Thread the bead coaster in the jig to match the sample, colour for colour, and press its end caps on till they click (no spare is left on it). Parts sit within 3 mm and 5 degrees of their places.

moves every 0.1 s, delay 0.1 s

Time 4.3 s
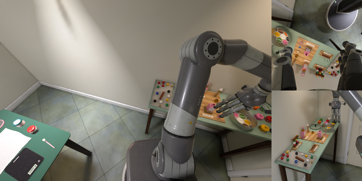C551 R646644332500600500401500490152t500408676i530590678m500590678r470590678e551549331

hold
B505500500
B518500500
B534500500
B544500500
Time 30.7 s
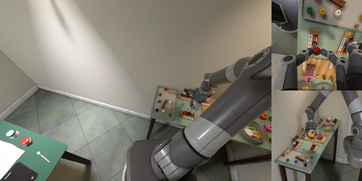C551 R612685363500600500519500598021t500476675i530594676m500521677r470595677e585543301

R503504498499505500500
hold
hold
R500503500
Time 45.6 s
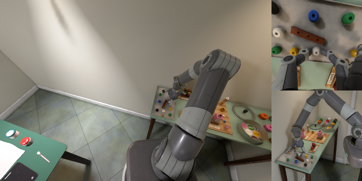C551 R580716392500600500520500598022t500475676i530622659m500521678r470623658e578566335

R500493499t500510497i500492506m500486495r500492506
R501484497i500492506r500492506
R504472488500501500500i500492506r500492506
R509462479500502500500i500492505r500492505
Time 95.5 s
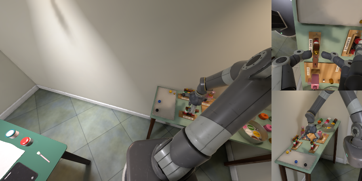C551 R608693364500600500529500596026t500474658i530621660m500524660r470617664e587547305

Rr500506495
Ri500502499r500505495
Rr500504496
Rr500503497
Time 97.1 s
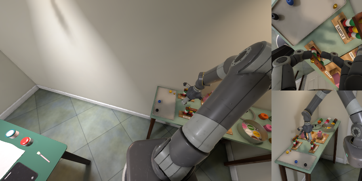C551 R604689375497600505587501549024t500475658i530625657m500523660r470625657e583546310

R494504526503532500500
R493504527503532500500
R493505528503532500500
R494506528503531499500
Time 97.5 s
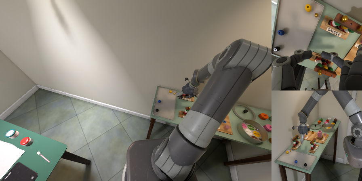C551 R601691387499600510600501501024t500475658i530625657m500523660r470625657e577549318

R494508529503531498500e481509523
R494508529503532498500e479511524
R495509529503532498500e474513527
R495511530503531498500e471516529
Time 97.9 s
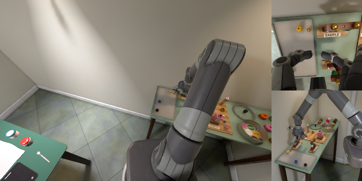C551 R599695400506599512589500454024t500475658i530625657m500523660r470625657e568553329

R495514530503531498500
R497516529502530497500
R499518526502528497500
R499519523502525497500
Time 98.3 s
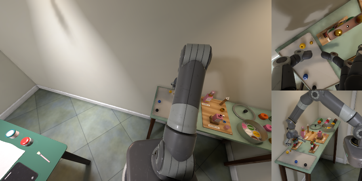C551 R597701413515598510559500419024t500475658i530625657m500523660r470625657e556562342

R500517515501517498500
R501513508501508499500
R502507502501503499500
hold
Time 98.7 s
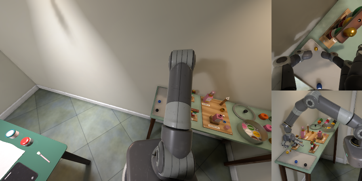C551 R598708419519598508539500408024t500475658i530625657m500523660r470625657e549573350

hold
R499500500
hold
R499504500
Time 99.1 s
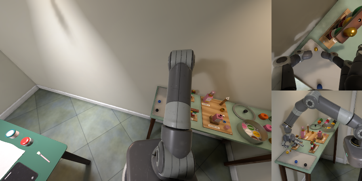C551 R598708419519598508539500408024t500475658i530625657m500523660r470625657e548573350

R499512500
R499518500
R499519500
R500516501
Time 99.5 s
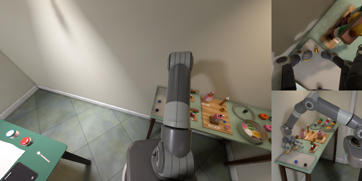C551 R597714419519598508539500408024t500475658i530625657m500523660r470625657e549576352

R500512500
R500508500
R500506500
R500503500
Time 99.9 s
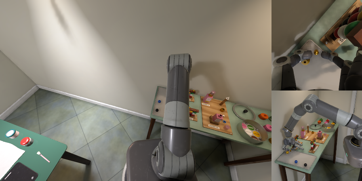C551 R597719419519598508539500408024t500475658i530625657m500523660r470625657e549580353

hold
hold
hold
Rt500505500m500495500
hold
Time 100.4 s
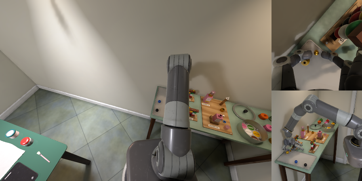C551 R597719419519598508539500408024t500475658i530625657m500523660r470625657e549581354

Rm500495500
Rt500503500m500495500
Rt500503500m500495500
Rt500503500m500495500
